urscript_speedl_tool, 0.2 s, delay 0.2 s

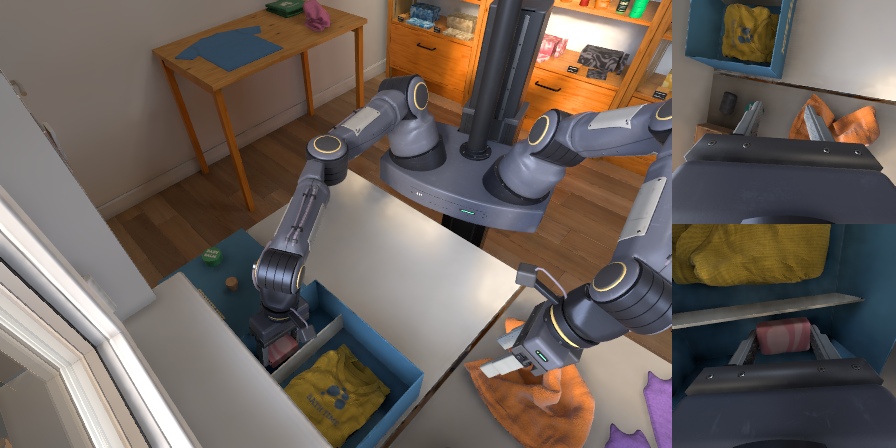R -163 771 384, -15 98 -15, -71 -21 -68, 70. L 221 613 285, -47 88 11, 62 24 75, 60. Base. Camera 814, -4 72 69, 100 6 0

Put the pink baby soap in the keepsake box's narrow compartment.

speedl(in_tool([0.000, 0.000, 0.000, 0.00, 0.00, 0.00]), a=5) # right
rq_move(103) # right
speedl(in_tool([0.000, 0.000, 0.000, 0.00, 0.00, 0.00]), a=5) # left
rq_move(115) # left
set_base([0.000, 0.000, 0.00])
